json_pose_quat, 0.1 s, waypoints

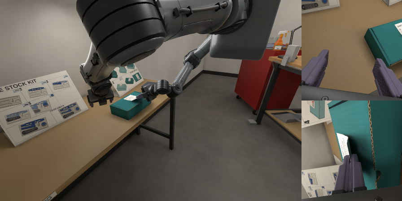R 504 79 91, 87 0 -50, -50 -1 -87, 0. L 511 363 187, 61 -37 -71, -51 -86 0, 80. Base. Camera -49 747 509, 50 -73 -46, -84 -55 -4
{"right": {"position": [0.504, 0.079, 0.091], "rotation": [0.354, -0.614, 0.610, -0.355], "gripper": 0.000}, "left": {"position": [0.511, 0.363, 0.187], "rotation": [0.103, 0.890, -0.246, 0.370], "gripper": 0.080}, "base": [0.000, 0.000, 0.000]}

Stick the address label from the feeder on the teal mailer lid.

{"right": {"position": [0.504, 0.079, 0.088], "rotation": [0.354, -0.615, 0.610, -0.353], "gripper": 0.009}, "left": {"position": [0.512, 0.363, 0.187], "rotation": [0.104, 0.892, -0.245, 0.365]}}
